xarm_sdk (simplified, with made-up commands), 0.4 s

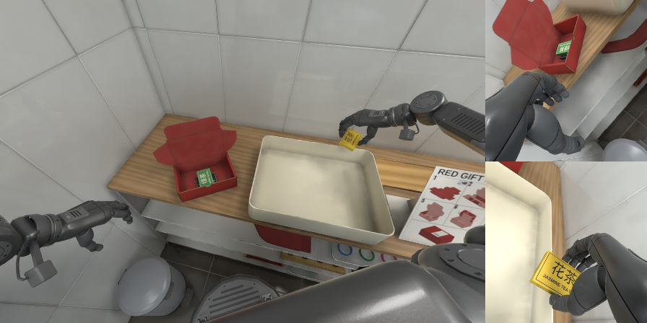R 456 -532 972, 17 0 -99, 76 64 13, 51, tips 15 12 124, 21 77 125, 4 77 125, -12 77 122, -27 74 109. L 319 257 953, 2 2 -100, -68 73 0, 68, tips 15 -5 125, 21 -88 126, 4 -88 126, -13 -88 122, -28 -91 109. Base. Head -15 50. Camera 67 -21 1449, 62 -16 -77, -26 -97 0
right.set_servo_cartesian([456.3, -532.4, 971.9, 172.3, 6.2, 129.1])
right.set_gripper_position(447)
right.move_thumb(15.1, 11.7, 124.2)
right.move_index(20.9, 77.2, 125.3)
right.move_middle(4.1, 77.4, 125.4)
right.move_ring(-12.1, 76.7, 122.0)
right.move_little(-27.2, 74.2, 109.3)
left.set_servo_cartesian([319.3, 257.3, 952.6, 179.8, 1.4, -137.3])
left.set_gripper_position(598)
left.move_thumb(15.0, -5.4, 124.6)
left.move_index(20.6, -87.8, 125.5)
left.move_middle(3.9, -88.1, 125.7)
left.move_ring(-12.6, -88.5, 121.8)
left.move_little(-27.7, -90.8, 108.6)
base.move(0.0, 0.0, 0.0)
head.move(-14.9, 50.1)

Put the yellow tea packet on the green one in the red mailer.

right.set_servo_cartesian([456.2, -532.1, 972.4, 172.3, 6.2, 129.1])
right.set_gripper_position(314)
right.move_thumb(14.5, 25.7, 122.5)
right.move_index(20.7, 69.8, 124.4)
right.move_middle(4.2, 74.1, 124.1)
right.move_ring(-12.3, 73.5, 121.9)
right.move_little(-27.1, 74.0, 109.3)
left.set_servo_cartesian([319.2, 257.6, 952.6, 179.8, 1.5, -137.3])
left.set_gripper_position(597)
left.move_thumb(15.0, -5.7, 124.7)
left.move_index(20.6, -88.0, 125.5)
left.move_middle(3.9, -88.2, 125.7)
left.move_ring(-12.6, -88.7, 121.8)
left.move_little(-27.6, -91.0, 109.1)
base.move(7.8, 12.5, -0.4)
